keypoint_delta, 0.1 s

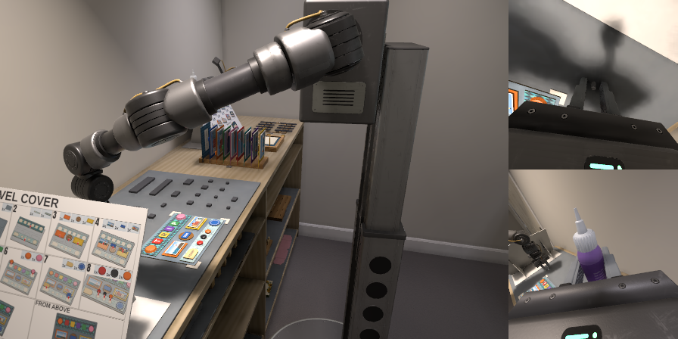R -242 252 1381, -89 14 -44, -44 0 90, 32. L -389 584 813, 0 100 0, -100 0 10, 24. Base. Camera 1467, 0 38 93, 100 0 0

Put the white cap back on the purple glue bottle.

R500500500486499528514500471 L500500499521500499479500503 B500500500
